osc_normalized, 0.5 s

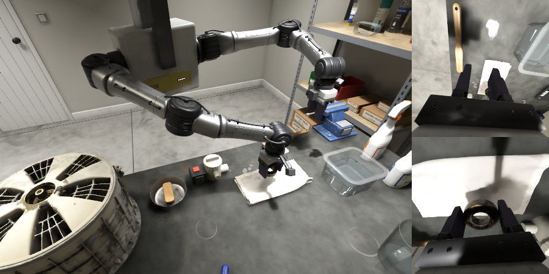R 529 193 856, 0 0 -100, -9 -100 0, 62. L 484 463 1010, 0 0 -100, 97 -25 0, 34. Base. Camera 870 -283 1468, -68 39 -63, 53 85 -5

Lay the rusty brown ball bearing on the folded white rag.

[-0.002, 0.001, -0.216, 0.000, 0.000, 0.000, -0.11, 0.000, 0.000, 0.000, 0.000, 0.000, 0.000, 0.27, 0.000, 0.000, 0.000]
